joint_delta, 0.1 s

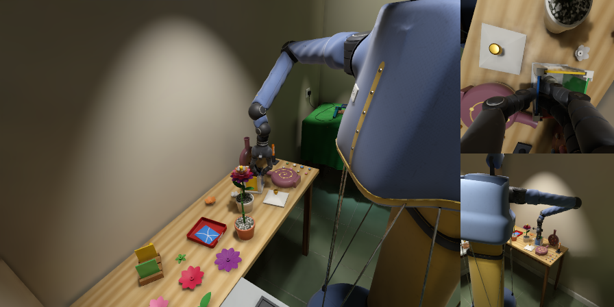R joints 85 72 -124 127 -55 -29 146, 469 -431 115, 10 -1 -100, 98 -16 10, 0, tips 0 -11 176, 15 9 177, -15 9 178. Torso joints 901. Base. Camera 415 699 883, 16 -86 -48, -99 -12 -12

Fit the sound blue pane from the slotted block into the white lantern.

R500501500500500501499500t500503499i500498499m500498499 B500500500
